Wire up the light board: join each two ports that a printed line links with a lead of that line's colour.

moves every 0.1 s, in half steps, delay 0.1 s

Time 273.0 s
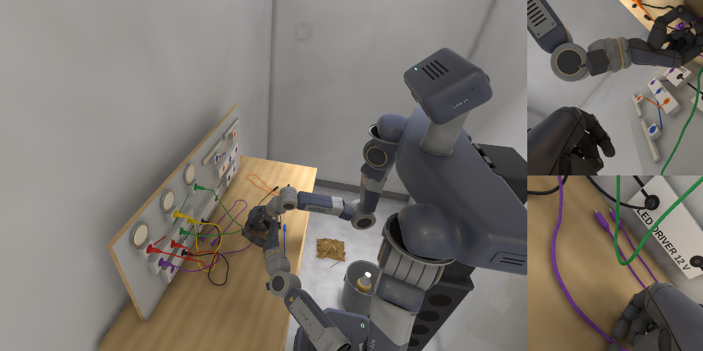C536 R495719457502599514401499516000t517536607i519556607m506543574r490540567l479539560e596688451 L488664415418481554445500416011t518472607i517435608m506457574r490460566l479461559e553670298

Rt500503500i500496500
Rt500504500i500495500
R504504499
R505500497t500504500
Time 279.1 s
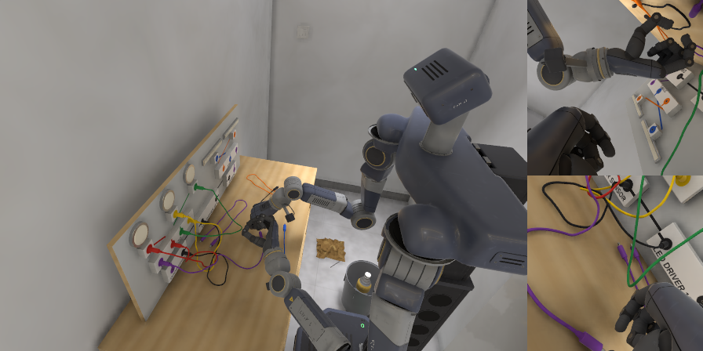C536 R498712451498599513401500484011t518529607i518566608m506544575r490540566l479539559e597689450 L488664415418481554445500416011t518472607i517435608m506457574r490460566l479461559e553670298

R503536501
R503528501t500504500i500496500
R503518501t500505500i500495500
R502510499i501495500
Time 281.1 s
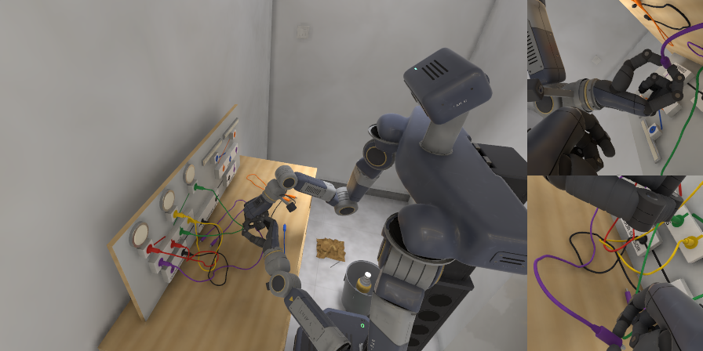C536 R492695439495599510412500453001t517535606i519557608m507544565r490541558l479540552e582685466 L488664416418481554445500416011t518472607i517435608m506457574r490460566l479461559e553670298

R466418434493452497500t501506498i501494497l500501499
R467422438493454497500t501507497i501493496m500501499r500501499
R473432448496460498500t501508496i501492495r500501499l500501499
R480444458496468498500t501509496i502491495 L503498501500502500500
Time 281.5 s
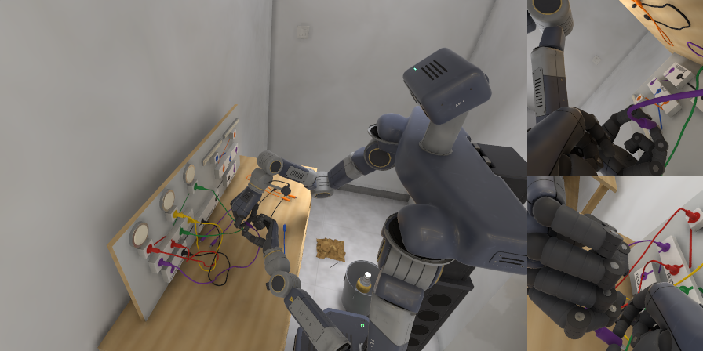C536 R484676424495600505436500423001t518535606i519557607m507545563r490542556l478541551e554669475 L488664415418481554445500416011t518472607i517435608m506457574r490460566l479461559e553670298

R487462470497478499500t501508497r500501499
R492476481497486499500t501504498i501495497r500501499
R499488491t500503499i500496498
hold
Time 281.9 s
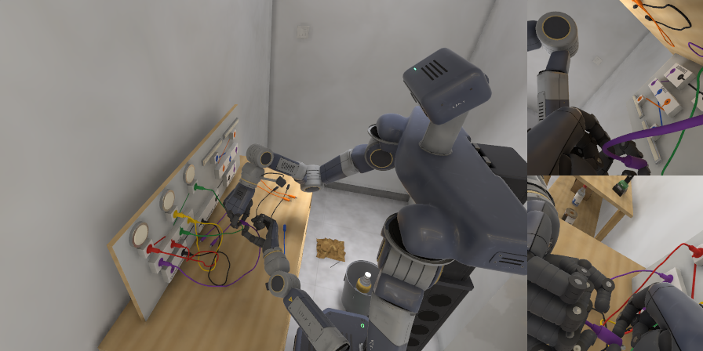C536 R481670419496600503445500416001t518535606i519557607m507545563r490543556l478542551e547664475 L488664415418481554445500417011t518472607i517435608m506457574r490460566l479461559e552669298

hold
hold
hold
R501500502
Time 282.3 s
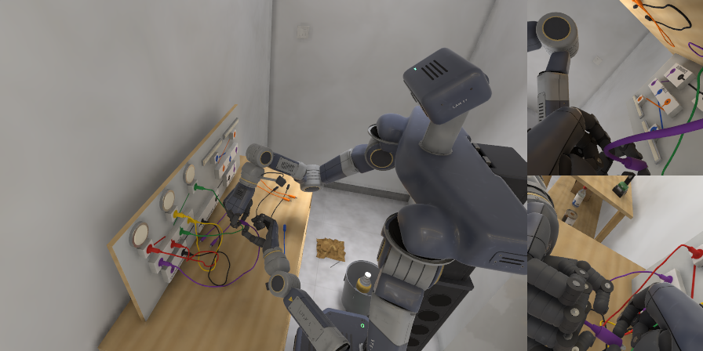C536 R481670419495600502445499416001t517534606i518557608m507545563r490543556l478542551e548664475 L488664416418481554445500417011t518472607i517435608m506457574r490460566l479461559e552669298

R502500503
hold
hold
hold
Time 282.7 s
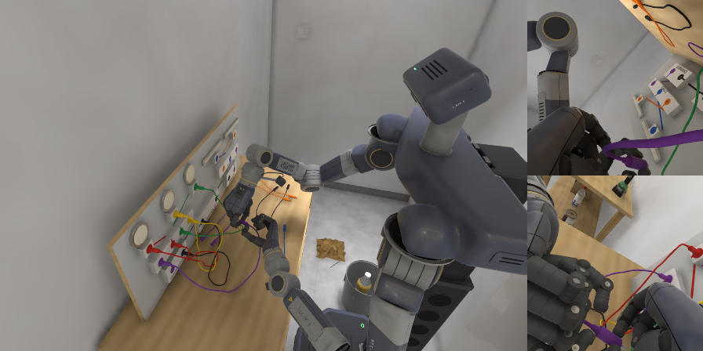C536 R481670419495600502445499416001t517534606i518557608m507545563r490543556l478542551e548664475 L488664416418481554445500417011t518472607i517435608m506457574r490460566l479461559e552669298

hold
hold
hold
hold
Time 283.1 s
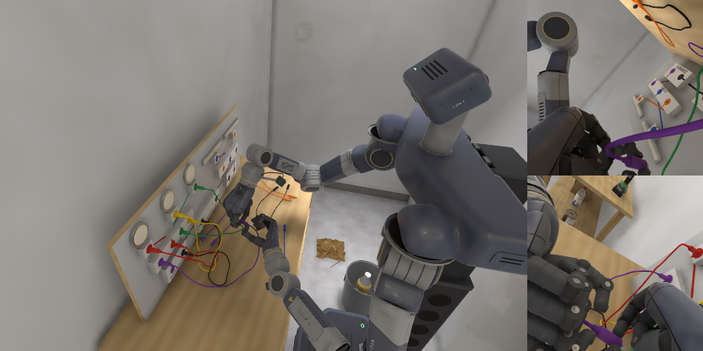C536 R481670419495600502445499416001t517534606i518557608m507545563r490543556l478542551e548664475 L488664416418481554445500417011t518472607i517435608m506457574r490460566l479461559e552669298

L498502504
L493506507499498503500
L490508510501498504500
L488508511502498503500t500496500i501504500
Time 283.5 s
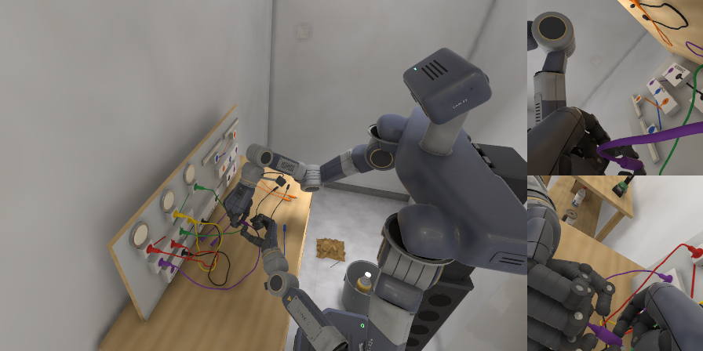C536 R481670419495600502445499416001t517534606i518557608m507545563r490543556l478542551e548664475 L486665417418479554445499416011t518472607i517435608m506457574r490460566l479461559e552671300

L490508510502498503500t500495500i501505500
L493506507
L496502505t500497500i500505500
Li500505500
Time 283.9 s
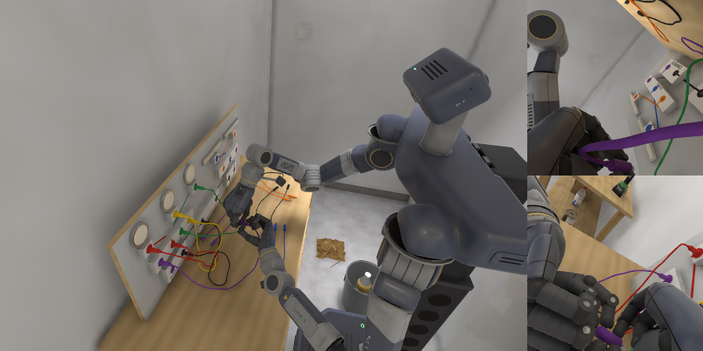C536 R481670419495600502445499416001t517534606i518557608m507545563r490543556l478542551e548664475 L484666418418478553446500416004t518467607i518440608m506457574r490460566l479461559e551673303

Lt500498500i500505500
Rt501503499i501495497 Lt500500499i500502499
Lt501494496i502507496m500500498r500500498l500500498
Lt501489494i502511493m500500497r500500497
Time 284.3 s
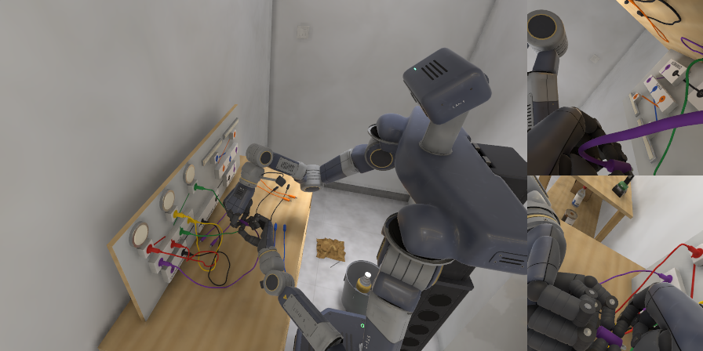C536 R481670419495600502445499416002t518534606i519557607m507545563r490543556l478542551e548664475 L484666418418478553446500416002t518466606i519443608m506457574r490460566l479461559e551673303

Lt501488494i502512493m500500497l501500497
Lm500500497r500500497
Lt501491496i502510495m500500497r500500497l501499498
Lt501495498i502507497m500500497l501499498
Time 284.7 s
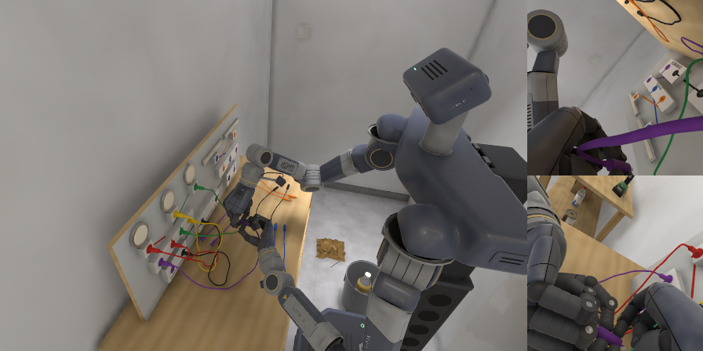C536 R481670419495600502445499416002t518534606i519557607m507545563r490543556l478542551e548664475 L484666419418478553446500416000t518465606i518443608m506456570r490460562l479461556e551673303

Li501506497m500500497r500500497l500500498
Lm500500497l500500498
Lm500500497r500499497l500500498
Lm500500497l500499498
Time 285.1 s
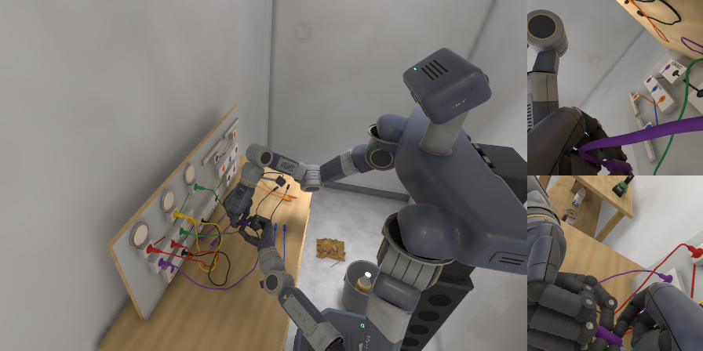C536 R481670419495600502445499416002t518534606i519557607m507545563r490543556l478542551e548664475 L484666419418478553446500416001t518465606i518443608m507456566r490460559l479460553e551673303

Rt500502500i501496498
Rt500501500i500499499 Lm500499498r500499498l500499498
R501500502t500499500i500501500
R501498502t500498500i500502500
R501496502t500496500i500503500 Lr499498499l500499500
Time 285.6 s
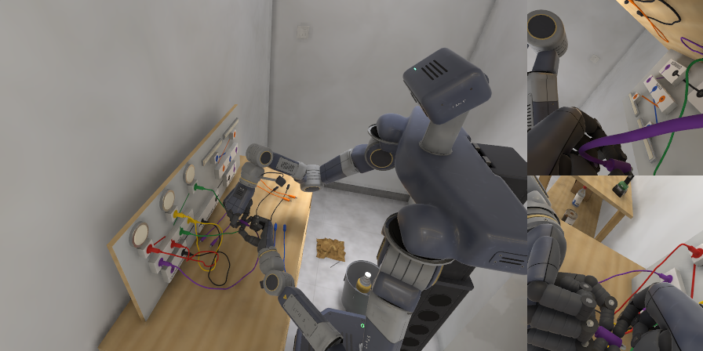C536 R481670419495600502445499416003t518534607i518558608m507545563r490543556l478542551e548664475 L484666418418478553446500416001t518465606i518443608m506456563r490459556l478459551e551673303

R501490502t500495500i499504500
R498484501t499493500i498510500m500499505r500498504l500498504
R495474503i499508500m500499506r500499503l500499503
R493470505t500501500i500502500m500500506r500498507l501498506 L502500499
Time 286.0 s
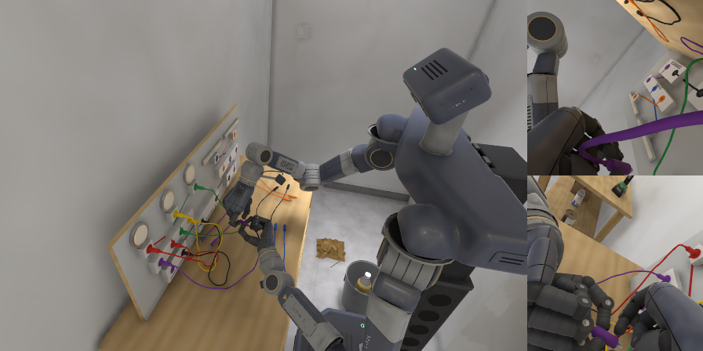C536 R481668420495600502445499416013t517527606i517566608m507544565r490542558l478541553e546662475 L484666418418478553446500416001t518465606i518443608m506455563r490457556l478458551e551673303

R496474505t500503500m500500506r500499504l501500503 L500504490497498502500
R499480506m500500505l500500503 L497510478492496503500
R503482515500504500500m500499504r500500502l500500502 L491518462488494504500
R507482527500510500500r500500502 L482526447482492505500
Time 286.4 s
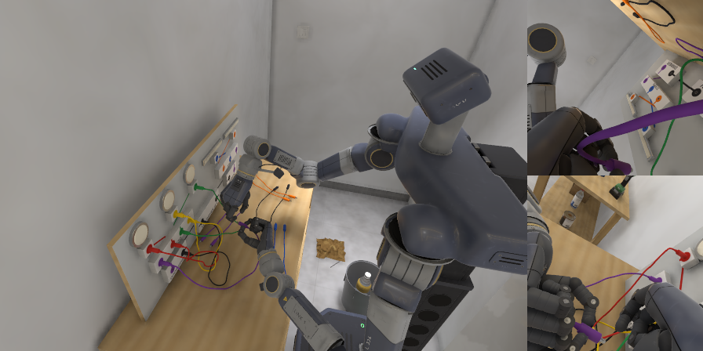C536 R479663421495600502445499416011t517528606i518566608m507544572r490540562l478540557e544660475 L483668416417478552447497415001t518465606i518443608m506455563r490457556l478458551e552672301

R512482538500514500500r500500502 L470538436476490507500
R518484543500518500500r500500502l501500501e515500526 L456550433470486506500
R521488548500518500500r500500502e520504525 L442560438467484506500
R522494546500516500500 L433564446467484506500
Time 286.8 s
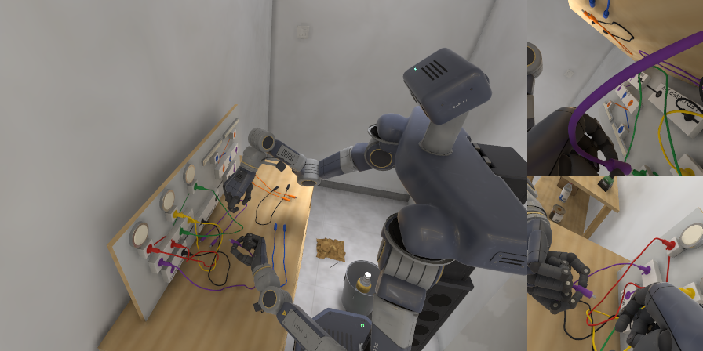C536 R482659429496600503436499424010t517529606i518566608m507543574r490540565l479540559e547660481 L474678401414485548456477413001t518465606i518443608m506455563r490457556l478458551e552664292

R518498533500514500500l500499501 L426566457467484506500
R513500522502510499500 L420564466469484504500
R508500511 L420556475473484504500i501507497
L425544484480488502500
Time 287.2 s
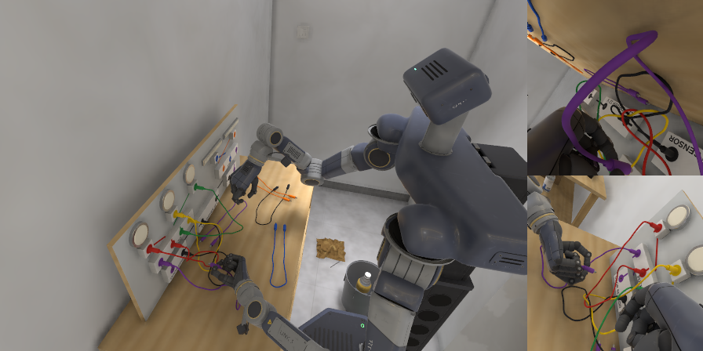C536 R485659436496600503429500429010t517529606i518566608m507543574r490540566l479539560e550662482 L459691393409491542466457416001t518465606i518443608m506455563r490457556l478458551e545662293

L438528495487492502500t500493497i501508496
L452514501491494501500t501492496i502509495
R503498501 L469506504
L481500504t501491496i502510495
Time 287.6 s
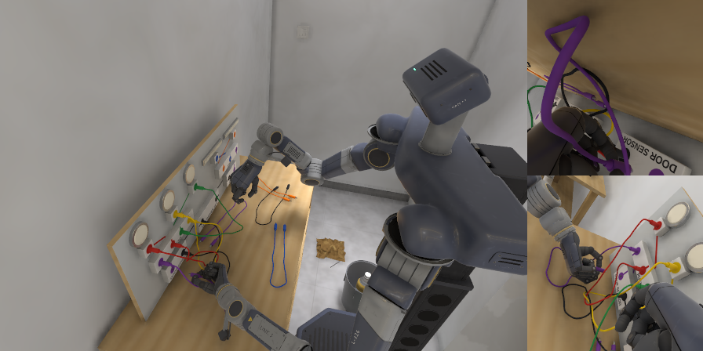C536 R485659436496600504429500429010t517529606i518566608m507543574r490540566l479539560e550662482 L444698391407494536473447420001t518466606i519443608m506455563r490457556l478458551e535661299

L492498503t500493497i501508496
hold
Lt500494498i501506497
hold
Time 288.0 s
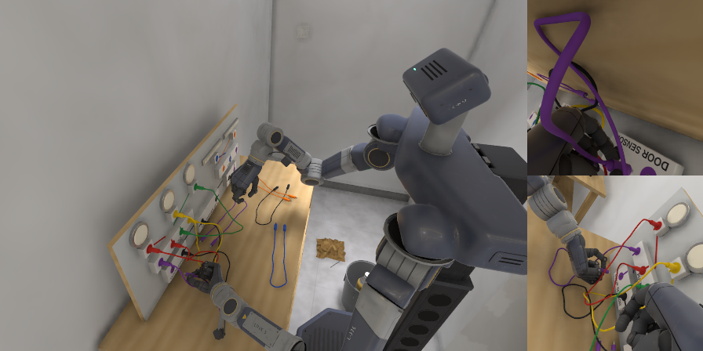C536 R485659436496600504429500429010t517529606i518566608m507543574r490540566l479539560e550662482 L442698391407494536473447420001t518466606i518444608m506455563r490457556l478458551e534660300

L501498502t501493497i502508496
L498498504501504502500t501490495i502511494
L492498506503506505500t501489495
L486500507
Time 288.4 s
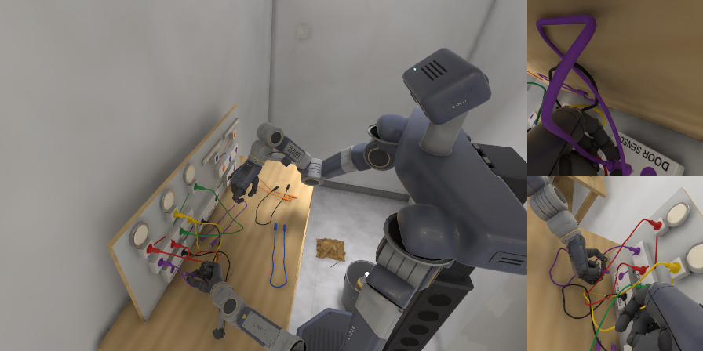C536 R485659436496600504429500429010t517529606i518566608m507543574r490540566l479539560e550662482 L441698392407493537472447420001t518466606i518444608m506455563r490457556l478458551e533661301

L479500508
L474498508
L474498508
L482498505
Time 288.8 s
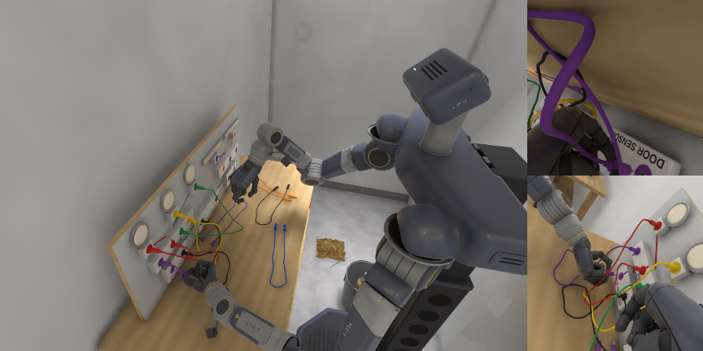C536 R485659436496600504429500429010t517529606i518566608m507543574r490540566l479539560e550662482 L436698393408492538472448420001t517466606i518444608m506455563r490457556l478458551e529661305

L488498504
L488498504
L486496505
L485498503
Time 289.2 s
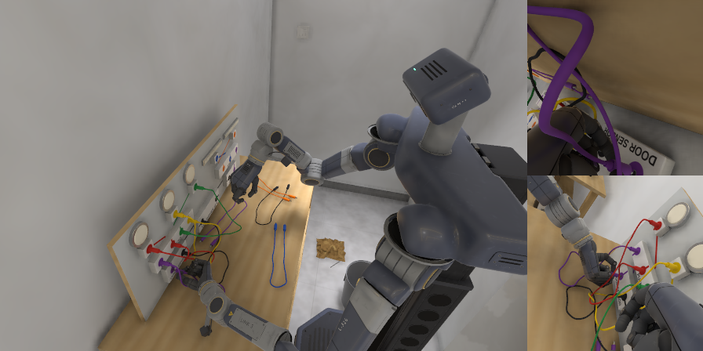C536 R485659436496600504429500429010t517529606i518566608m507543574r490540566l479539560e550662482 L432698394408492538472448420001t517466606i518444608m506455563r490457556l478458551e527660307

L484498501t501488494i502512493
L478498500t502486493i503514492
L477496502t502484491i501516489
Lt503482489i499517488
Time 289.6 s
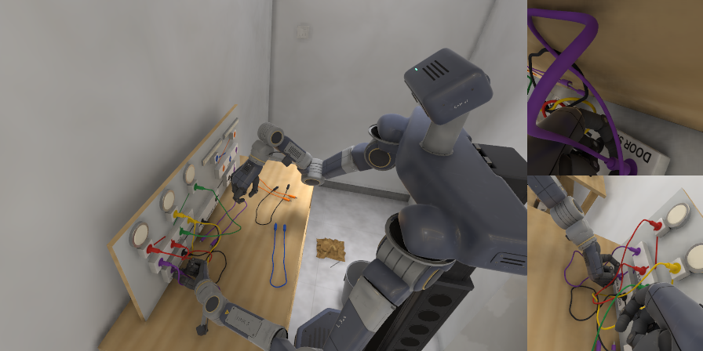C536 R485659436496600504429500429010t517529606i518566608m507543574r490540566l479539560e550662482 L430698395408492538471448420001t516465606i523444608m506455563r490457556l478458551e525660309

L492496498t504480488i503520486
Lt505478486i504521485
hold
Lt504478486
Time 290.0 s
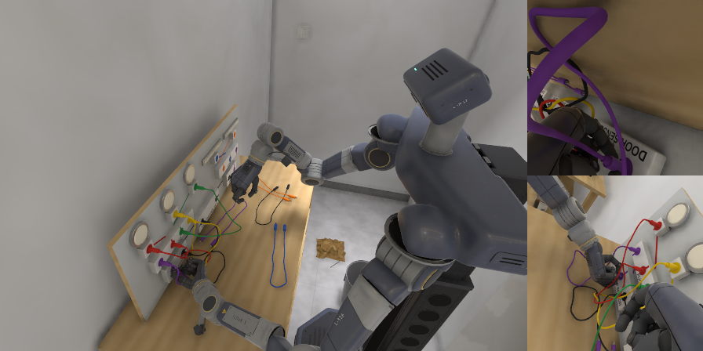C536 R485659436496600504429500429010t517529606i518566608m507543574r490540566l479539560e550662482 L429698395408492538471448420001t516465606i519444608m506455563r490457556l478458551e525660309

L500498500
L504498499
L506498501t502484491i503514490m500500502r500501502l500501501
L507498500t502496497i501501496m500501507r500501503l501503503
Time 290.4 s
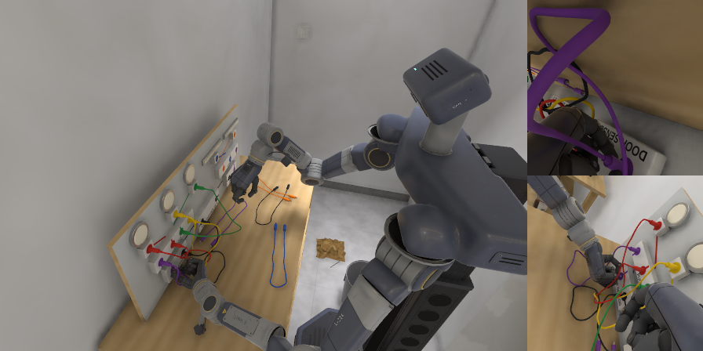C536 R485659436496600504429500429010t517529606i518566608m507543574r490540566l479539560e550662482 L429698395408492538472448420000t517465606i518444608m506455563r490457556l478458551e525660309

Lt501505500i499492499r500502508l501502505
L509500499t501507501i499490500m500500506r500501505
L513500498t500508501i498490501m500500506l500501504
L517498496t500504500i499496500r500500502l500500504
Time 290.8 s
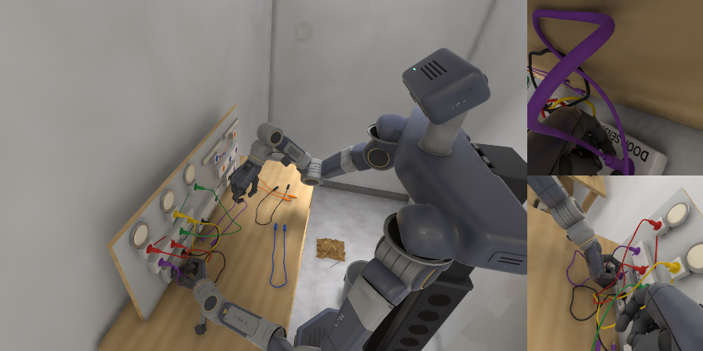C536 R485659436496600504429500429010t517529606i518566608m507543574r490540566l479539560e550662482 L430698395408492538472448420009t518470607i518436608m507456571r490459562l478460556e526660308

L524498493t500501500i499500500l501500504
L531498493t500499500i500502500r500500502l501500505
L527498493r500500502l501500502
L519498496l500500499
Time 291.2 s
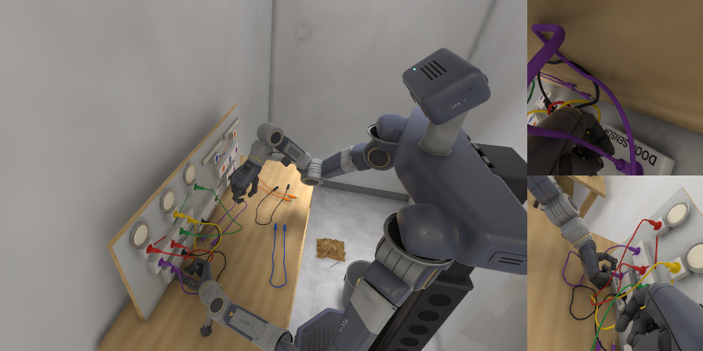C536 R485659436496600504429500429010t517529606i518566608m507543574r490540566l479539560e550662482 L434698394408492538472448420012t518472607i517434608m507457574r490459564l479461560e529661305

L512498499r500501501
L504498499
hold
hold
hold
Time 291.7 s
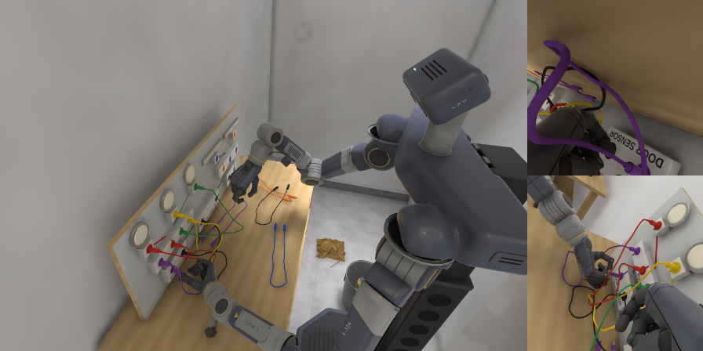C536 R485659436496600504429500429010t517529606i518566608m507543574r490540566l479539560e550662482 L437698393408492538472448420011t518471607i517435608m507457575r490460566l478461560e531661304

L497502499499502503500e495498506
L492506498499502506500t500496500i501504500e495504511
L489506498500502507500t500495500i501505500e499512516
L492506498502502506500i501505500e501514516
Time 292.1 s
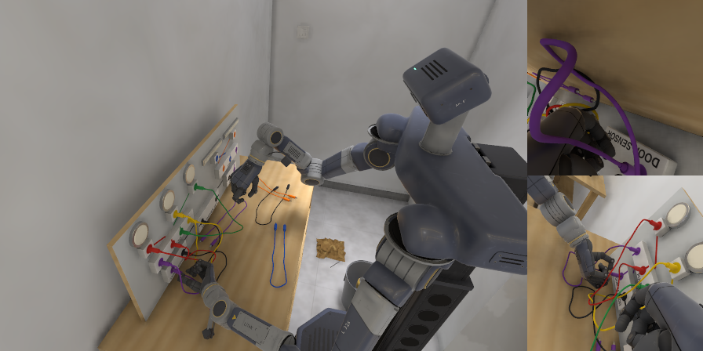C536 R485659436496600504429500429010t517529606i518566608m507543574r490540566l479539560e550662482 L435699393409489539472447420008t518470607i518436608m507457575r490460566l478461560e530662305

L497504499i500505500e500508510
L502500499501502502500i500505500
L502498499t500499500i500505500
Lt500497500i501505500
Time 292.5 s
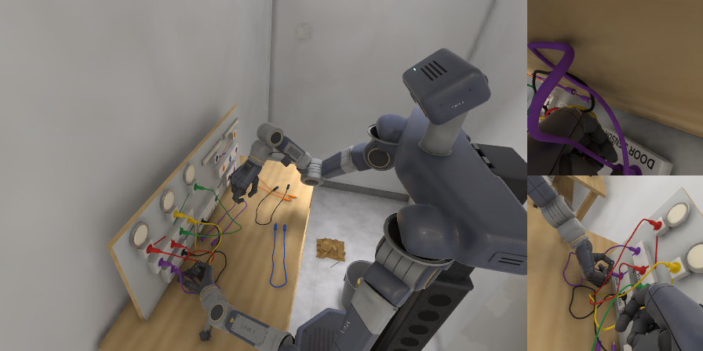C536 R485659436496600504429500429010t517529606i518566608m507543574r490540566l479539560e550662482 L434700393409487540472447420001t518466607i518443608m507457575r490460566l478461560e531663306

Lt500497500i501505500
Lt500496500i501505500
Lt500500499i500502499
Lt501494496i501506496m500500498r500500498l500500498
Lt501489494i502510493m500500497r500500497l501500497
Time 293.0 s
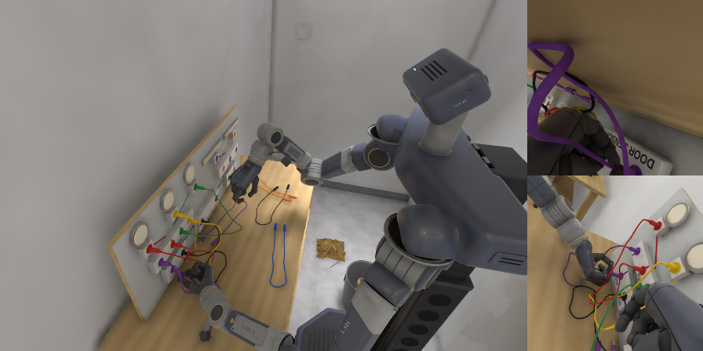C536 R485659436496600504429500429010t517529606i518566608m507543574r490540566l479539560e550662482 L434700393409487540472447420000t518465607i519447609m507456575r490460566l478461559e531663307

L501496502t501488494i502512493m500500497r500500497
L502494503t501489494i502510494m500500497r500500497l501499497
L503492505t501491495i502509495m500500497r500500497
L501492504t501489494i502510494m500500497l500500498
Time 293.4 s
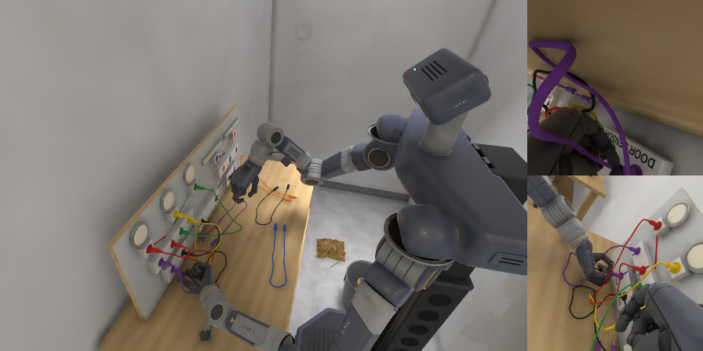C536 R485659436496600504429500429010t517529606i518566608m507543574r490540566l479539560e550662482 L434699393409487540472447420000t518464607i520447608m507456571r490460562l479460556e530663306

L495492503t501488494i502511493m500500497r500500497l500500498
L492494503m500500497l500500498
L487496502m500500497r500499497l500499498
L481496501t501488493m500500497l500499498
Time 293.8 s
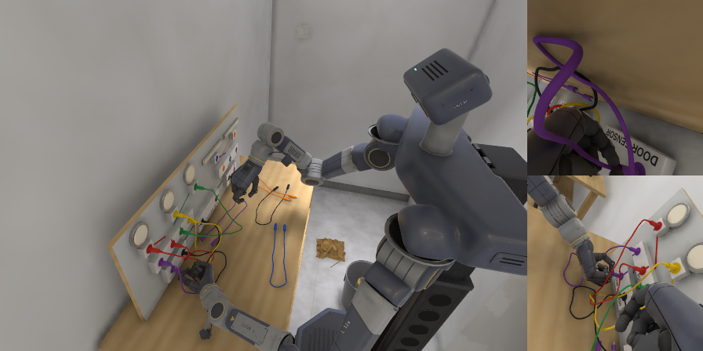C536 R485659436496600504429500429010t517529606i518566608m507543574r490540566l479539560e550662482 L434699393409487540472447420000t517465607i519447608m507456567r490460559l479460553e530663307

L476494500
L472494502m500499498r500499499l500499499
hold
L479494498
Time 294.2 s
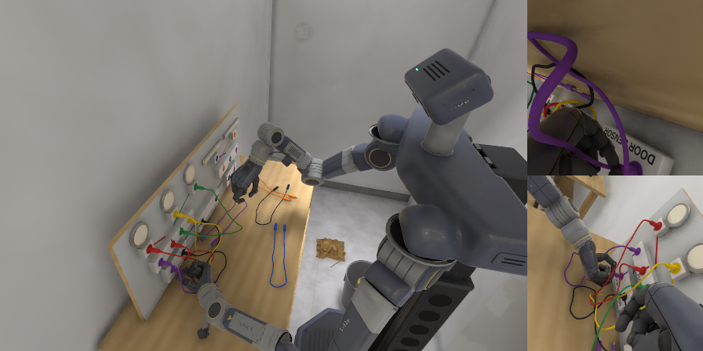C536 R486659436496600504429500429010t517529606i518566608m507543574r490540566l479539560e550662482 L433699394410487541471447420000t517465605i519446607m507456564r490459557l478459552e528662308

Lt501488495m500500499r500499499
hold
L481494496
L488496496
L496496498
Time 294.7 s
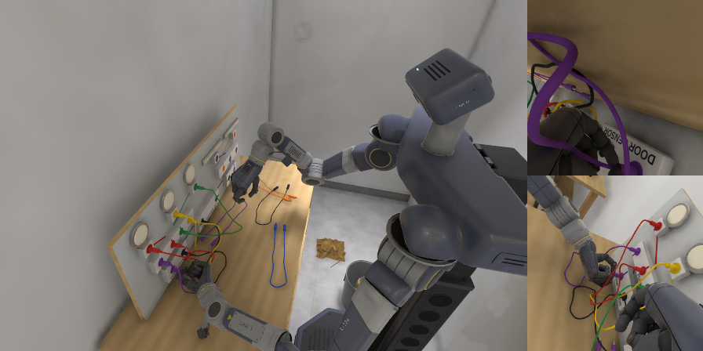C536 R485659436496600504429500429010t517529606i518566608m507543574r490540566l479539560e550662482 L433699394410487541472447420000t517464605i519446607m507455563r490458556l478458551e528662308

L501498497
L506498498
hold
Lt501490495i502510494r499499499
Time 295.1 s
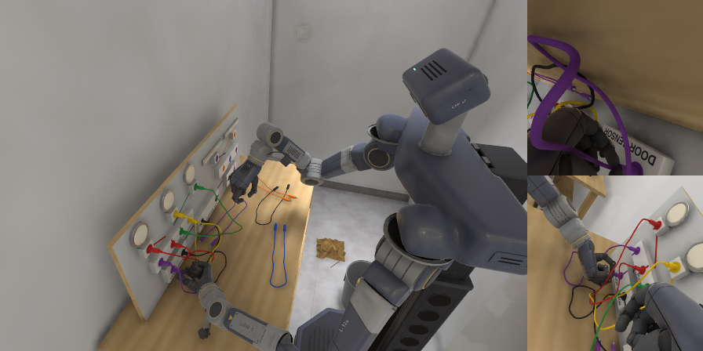C536 R485659436496600504429500429010t517529606i518566608m507543574r490540566l479539560e550662482 L433699394409487540472447420000t517464606i519447608m507455563r490458556l478458551e529663307

Li502509495l500500499
Lt501494497i501506497m500499499
hold
hold
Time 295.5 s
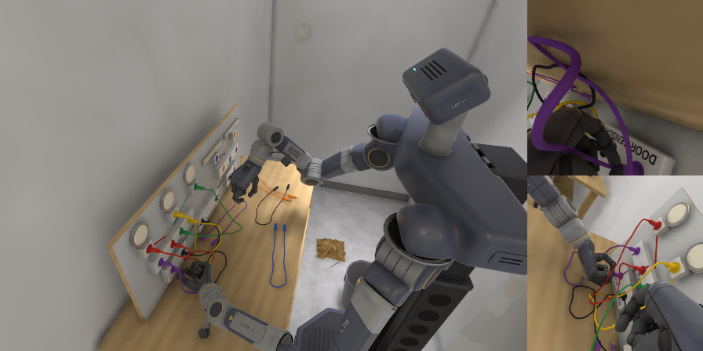C536 R485659436496600504429500429010t517529606i518566608m507543574r490540566l479539560e550662482 L434699394409487540472447420000t517464607i519447609m507455562r490457555l478458551e530663307

Re503490515
Re509472540
Re510458556
Re511450561
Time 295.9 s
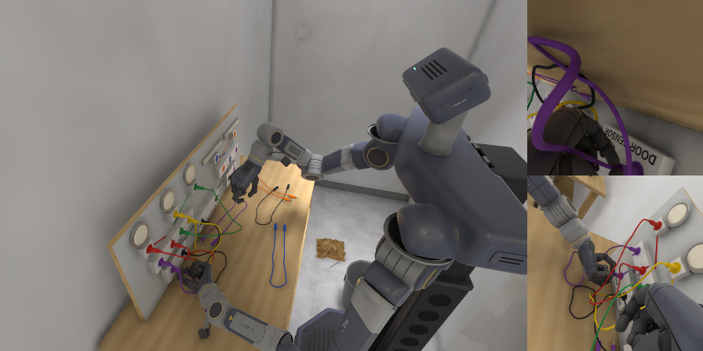C536 R485659436496600504429500429010t517529606i518566608m507543574r490540566l479539560e551659486 L434699394409487540472447420000t517464607i519447609m507454562r489457555l478458550e530663307

Re511444558
R502498499e512436555
Re511432551
Re510426546
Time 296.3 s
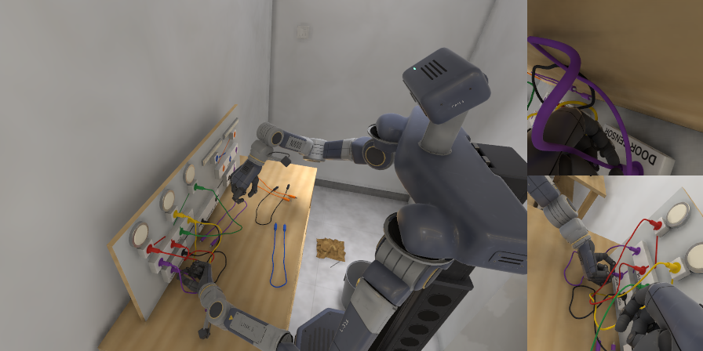C536 R485659436496600504429500429010t517529606i518566608m507543574r490540566l479539560e554643502 L434699394409487540472447420000t517464607i519447609m507454562r489457555l478458550e530663307

Re511422541
Re512418535
Re508416526
Re509416520
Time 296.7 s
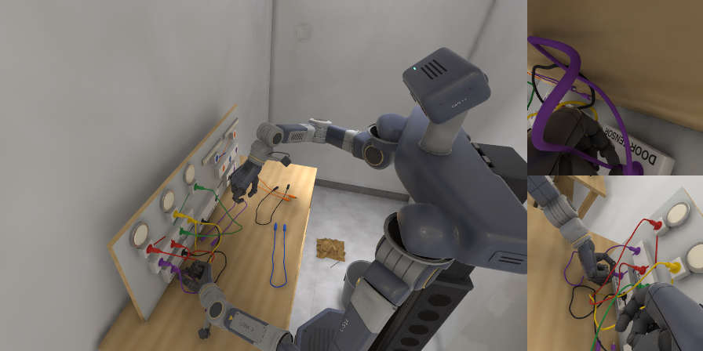C536 R485659436496600504429500429010t517529606i518566608m507543574r490540566l479539560e556624509 L434699394409487540472447420000t517464607i519447609m507454562r489457555l478458550e530663307

Re505428511
hold
hold
hold
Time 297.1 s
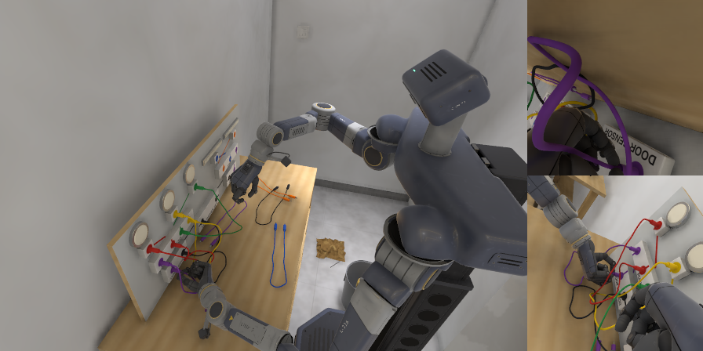C536 R485659436496600504429500429010t517529606i518566608m507543574r490540566l479539560e557615511 L434699394409487540472447420000t517464607i519447609m507454562r489457555l478458550e529663306

R503500501
hold
R508500504 L504498499t501497498i501503497m500501502r500500501l501500501
R514500512 Lt500506501i499491500m500502504r500501504l501501503
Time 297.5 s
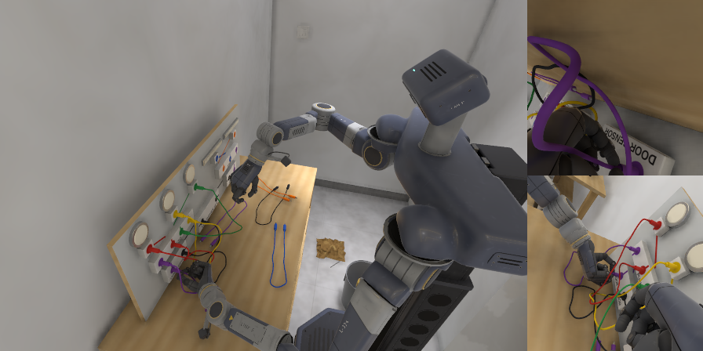C536 R485659437496600504429500429010t517529606i518566608m507543574r490540566l479539560e557615511 L434699394409487540472447420000t517464607i519447609m507454562r489457555l478458550e530663306

R524500527501498502500e531504517 L506498498t499515501i498480499m500503508r501502509l501502507
R537502543501494502500e549504525 L509498499t498517501i497477500m499499508r500502506l501502505
R548506559501492502500 L512498499t498514501m499500506l500501503
R557508575502492503500 L518498497t499507499m500499505r500500502l500500502
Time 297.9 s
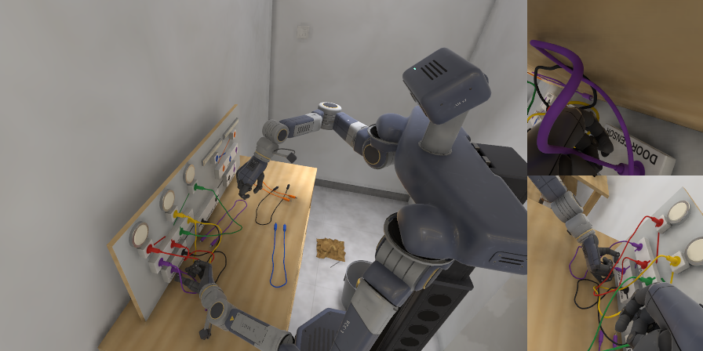C536 R492660446495600504432500427010t517529606i518566608m507543574r490540566l479539560e568617516 L435699393409487540472447420025t516481608i516424608m506456571r490459563l479461557e531663306

R553512583502490503500 L531496496
R541522586501490502500e578530514 L548498496m500500502r500500502
R517532583503490501500e556528507 L566496493r500500502l501500501
R494542582504490502500e529532499 L579492491500498500500t500499500i500501500l501500502
